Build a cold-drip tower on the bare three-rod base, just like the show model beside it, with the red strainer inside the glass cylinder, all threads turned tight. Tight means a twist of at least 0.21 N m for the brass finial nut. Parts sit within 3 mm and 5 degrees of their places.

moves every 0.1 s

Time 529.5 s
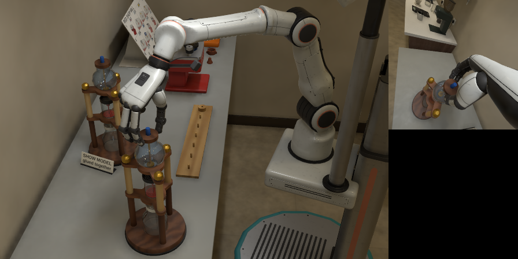C536 R467708533504600495428500430054t521529677i534604678m509605677r486561579l469560572e580655599

Rt500497500i500503500m500503500
Rt500494500i500505500m500505500r500499502l500499502
Rm500503500r500497509l501497508
Ri500503500r500498506l501498505
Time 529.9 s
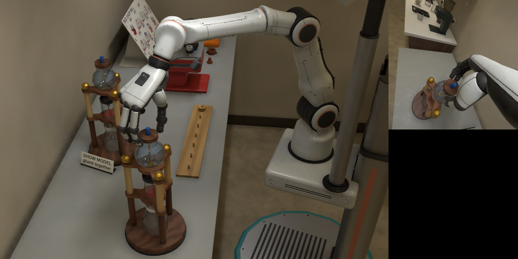C536 R467708533504600495428500430065t521523677i534609678m509610677r486559585l469557577e580655599

Rm500500501r500496506l501498507
R501497500500500499500r500497505l501499506
R501490500
R500481501r500500503
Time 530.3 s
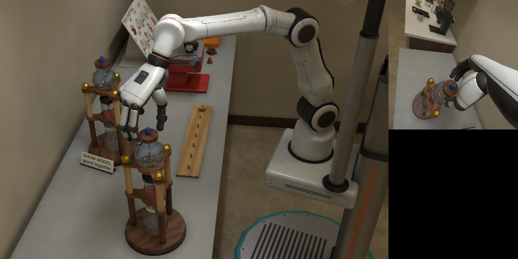C536 R467705533505600495428500430066t521523677i534610678m509610678r486556591l470556584e579656599

R501474501r500501502l500500501
R504472500r500501502
R513479495
R523487489
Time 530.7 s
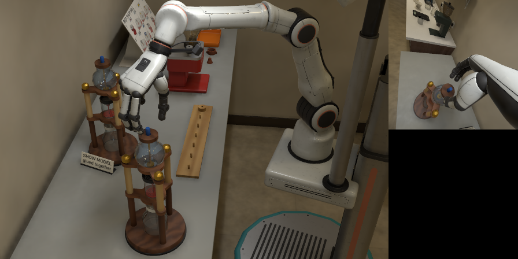C536 R470696531505600495428500430066t521523677i534610678m509610678r486557593l469556584e579656599

R534493484
R541495481
R545496478
R546496477
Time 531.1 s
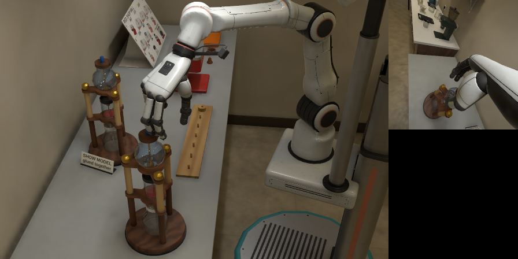C536 R487694523505600495428500430066t521523677i534610678m509610678r486557593l469556584e591652601

R546496477
R545496478
R542497480
R538497482
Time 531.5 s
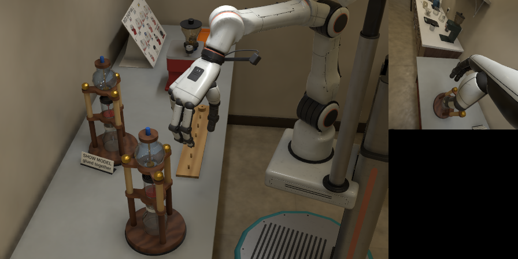C536 R506693514505600495428500431066t521523677i534610678m509610678r486557593l469556584e602650605

R530497486
R520498491
R510499496
hold
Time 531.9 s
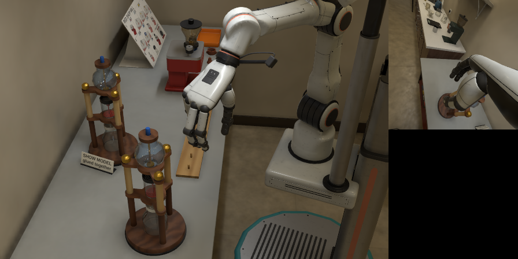C536 R514693510505600495428500430066t521523677i534610678m509610678r486557593l469556584e606650607

hold
hold
hold
hold
